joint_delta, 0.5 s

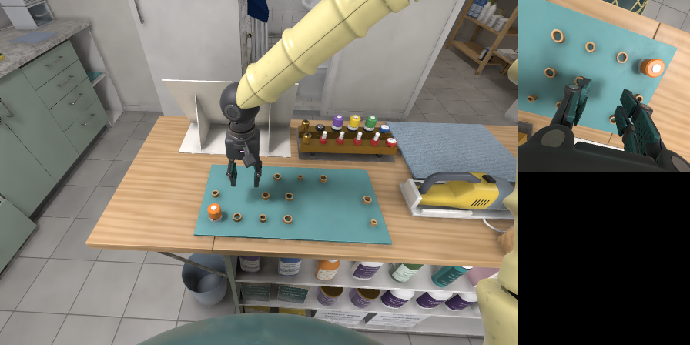R joints 136 11 39 116 -52 -45 72, 615 15 110, 0 -1 -100, 9 100 -1, 51. Torso joints 652. Base. Camera 131 -4 622, 70 -3 -72, -4 -100 0

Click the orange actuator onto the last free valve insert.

R502425535518513540577500 B500500500
